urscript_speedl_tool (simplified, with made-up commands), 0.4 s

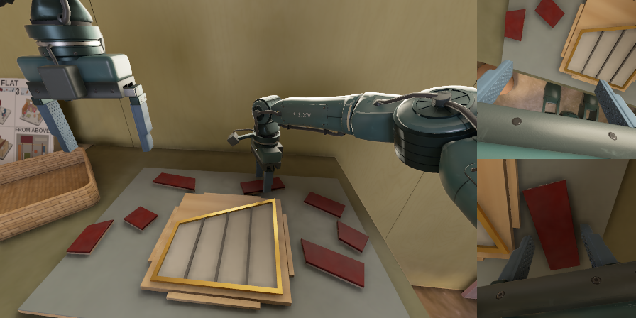R 71 360 472, 0 100 0, -22 0 97, 62. L -202 142 282, 0 100 0, 100 0 1, 110. Base. Camera 398, 0 52 85, 100 0 0

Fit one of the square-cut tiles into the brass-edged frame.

right: speedl(in_tool([-0.001, 0.002, 0.014, 0.00, 0.00, 0.00]), a=5)
right: rq_move(112)
left: speedl(in_tool([0.000, 0.000, 0.000, 0.00, 0.00, 0.00]), a=5)
left: rq_move(0)
set_base([0.000, 0.000, 0.000])
